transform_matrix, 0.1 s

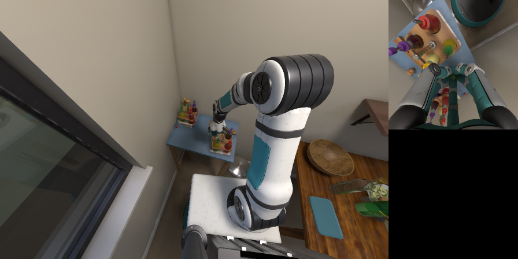R 474 108 216, 0 0 -100, 11 99 0, 9, tips 0 -11 145, 11 -5 145, 8 10 145, -8 10 145, -12 -3 145. Base. Camera 12 195 945, 55 6 -83, 10 -99 0
matrix: -0.994 0.113 0.000 0.474 0.113 0.994 0.001 0.108 0.001 0.001 -1.000 0.216; gripper: 0.009; thumb: 0.000 -0.011 0.145; index: 0.011 -0.005 0.145; middle: 0.008 0.010 0.145; ring: -0.008 0.010 0.145; little: -0.012 -0.003 0.145
base: 0.000 0.000 0.000

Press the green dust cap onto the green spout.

matrix: -0.994 0.108 -0.003 0.465 0.108 0.994 -0.002 0.083 0.003 -0.003 -1.000 0.216; gripper: 0.000; thumb: 0.000 0.001 0.137; index: -0.006 0.004 0.133; middle: -0.002 -0.003 0.135; ring: 0.005 -0.005 0.133; little: 0.006 0.000 0.134
